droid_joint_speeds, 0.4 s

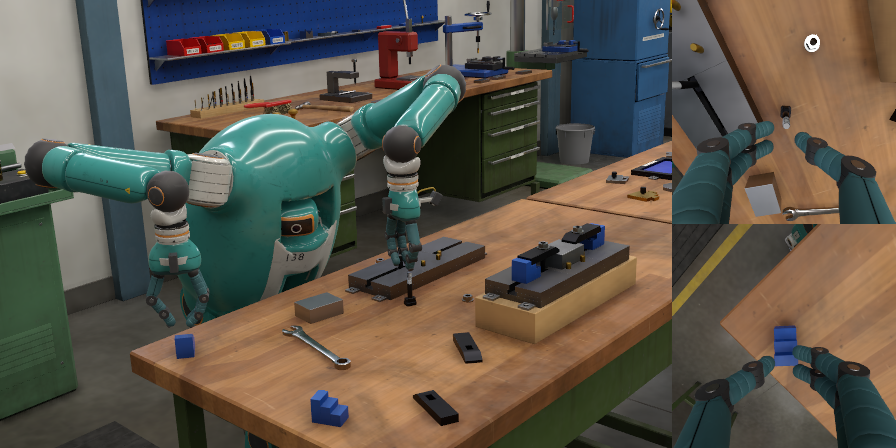R joints 114 132 -90 126 104 -84 -34, 309 -479 72, -1 -1 -100, 62 79 -1, 19, tips 0 -19 146, 12 17 146, -12 17 146. L joints 143 34 -101 86 -59 74 49, 479 -53 96, 0 0 -100, 90 -43 0, 22, tips 0 20 145, 12 -19 147, -12 -19 147. Torso joints 384. Base. Camera 1550 -1306 665, -68 68 -28, 71 70 -5

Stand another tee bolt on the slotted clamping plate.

[0.01, 0.01, 0.01, 0.00, 0.01, -0.01, 0.00, 0.85, 0.000, 0.000, 0.000, 0.000, 0.000, 0.000, 0.000, 0.000, 0.000, -0.08, -0.06, -0.11, 0.04, -0.07, -0.17, 0.02, 0.82, 0.000, 0.000, 0.000, 0.000, 0.000, 0.000, 0.000, 0.000, 0.000, -0.003, 0.000, 0.000, 0.000]
